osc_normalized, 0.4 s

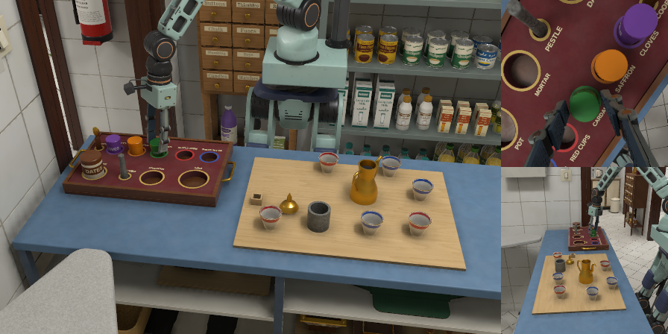R 432 -369 76, 10 -10 -99, -69 -73 0, 52. Base. Camera 1681 76 904, -81 -11 -58, -14 99 0

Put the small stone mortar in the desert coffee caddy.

[0.004, 0.006, 0.082, 0.000, 0.000, 0.000, 0.24, 0.000, 0.000, 0.000]
